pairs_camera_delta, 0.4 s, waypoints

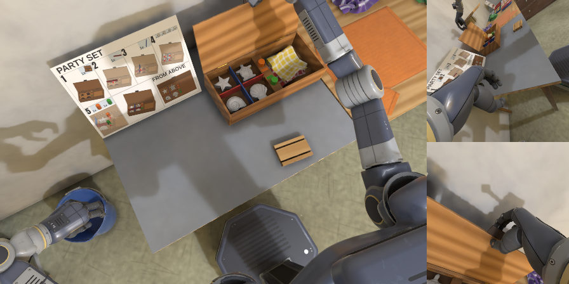R 117 -461 850, -11 8 99, -45 -89 2, 26, tips 15 26 124, 24 67 125, 6 67 125, -10 40 67, -21 39 59. L -336 217 748, 11 22 97, -69 72 -8, 29, tips 14 -25 124, 24 -69 125, 7 -69 125, -10 -40 66, -21 -39 59. Base. Camera 946, -1 -32 -95

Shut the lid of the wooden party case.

R: position x=+1 y=+3 z=-4 rotation rx=+0.1 ry=-0.3 rz=+0.1 grip=-9 thumb thumb_x=+1 thumb_y=+8 thumb_z=-1 index index_x=+0 index_y=-3 index_z=+0 middle middle_x=+0 middle_y=-4 middle_z=-1 ring ring_x=+0 ring_y=+0 ring_z=-2 little little_x=+0 little_y=+0 little_z=-1 | L: position x=+0 y=+0 z=+0 grip=+1 thumb thumb_x=+0 thumb_y=+0 thumb_z=+0 index index_x=+0 index_y=+0 index_z=+0 middle middle_x=+0 middle_y=+1 middle_z=+0 ring ring_x=+0 ring_y=+0 ring_z=+0 little little_x=+0 little_y=+0 little_z=+0 | base forward=+0 left=+0 turn_left=+0.0
